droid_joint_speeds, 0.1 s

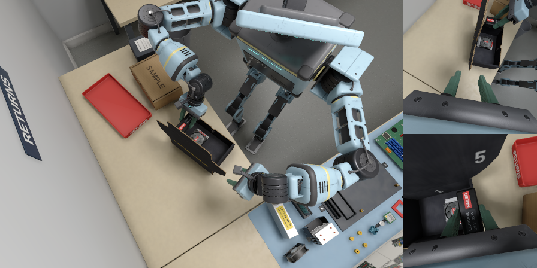R joints 127 36 -106 123 65 -77 90, 493 -130 937, 44 0 -90, 2 -100 1, 43. L joints 119 42 -76 81 113 -85 -48, 579 178 1071, 2 -52 -85, -100 -1 -1, 40. Torso joints 411. Base. Camera 789 204 1958, -27 -23 -94, -65 76 0

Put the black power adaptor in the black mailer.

[-0.12, -0.90, 0.14, -0.54, 0.08, -0.20, 0.35, 0.68, -0.28, -0.11, -0.13, 0.15, -0.21, 0.40, 0.08, 0.63, 0.003, 0.000, 0.000, 0.00]
